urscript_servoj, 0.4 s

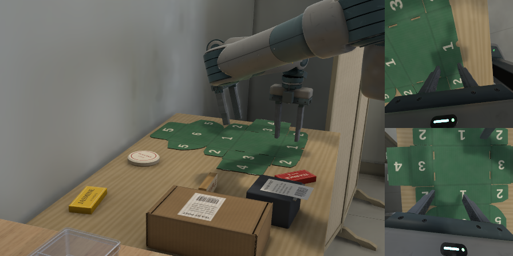R joints 70 16 -77 50 -104 99 -158, 696 -189 61, -28 -5 -96, -20 98 0, 90. L joints 68 -3 -94 95 -112 90 23, 446 -155 62, 0 1 -100, -97 -25 0, 56. Torso joints 765. Base. Camera -302 1220 573, 61 -73 -31, -76 -65 3
servoj([1.2193, 0.2819, -1.3375, 0.8737, -1.8070, 1.7221, -2.7650]) # right
rq_move(76) # right
servoj([1.1848, -0.0601, -1.6386, 1.6507, -1.9584, 1.5664, 0.4096]) # left
rq_move(144) # left
set_torso([0.765])
set_base([0.000, 0.000, 0.0000])

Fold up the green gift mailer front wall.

servoj([1.2192, 0.2802, -1.3373, 0.8693, -1.8076, 1.7212, -2.7676]) # right
servoj([1.1599, -0.0699, -1.6366, 1.6477, -1.9907, 1.5694, 0.5358]) # left
set_base([0.000, 0.000, -0.0003])
